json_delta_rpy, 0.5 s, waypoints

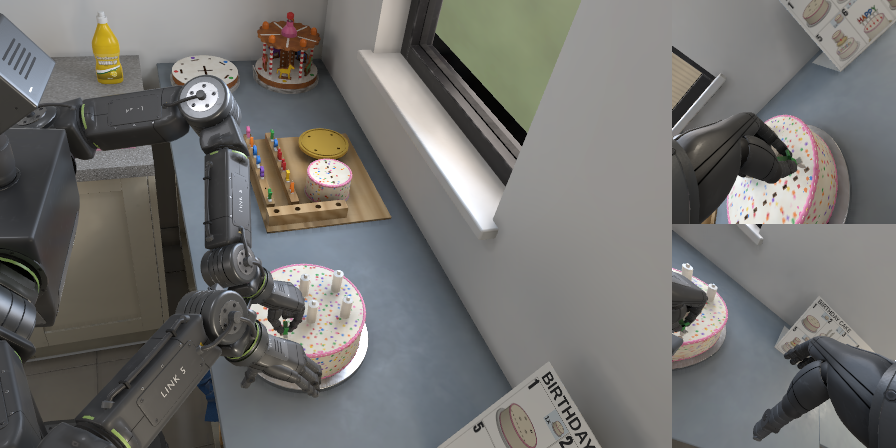R 462 -261 1132, 0 0 -100, 100 0 0, 81, tips 13 -10 103, 18 89 104, 3 90 105, -11 90 102, -24 88 86. L 496 -83 1027, 4 2 -100, -99 -11 -4, 0, tips 12 -31 104, 13 -47 106, 6 -37 56, -8 -34 50, -18 -34 45. Base. Camera 371 -753 1909, 20 72 -67, 98 -16 12

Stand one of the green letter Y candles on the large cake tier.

{"right": {"position": {"x": -0.1, "y": -0.2, "z": 0.0}}, "left": {"position": {"x": -0.5, "y": 2.1, "z": -0.4}, "rotation": {"roll": -0.4, "pitch": 0.2, "yaw": 0.5}, "grip": 0.01, "thumb": {"thumb_x": 1.0, "thumb_y": -6.6, "thumb_z": -2.4}, "index": {"index_x": 0.9, "index_y": 6.4, "index_z": -1.9}, "middle": {"middle_x": -0.1, "middle_y": 0.1, "middle_z": -0.2}, "ring": {"ring_x": -0.1, "ring_y": -0.2, "ring_z": -0.1}, "little": {"little_x": 0.3, "little_y": 0.0, "little_z": -0.1}}, "base": {"forward": 0.0, "left": -0.1, "turn_left": 0.0}}
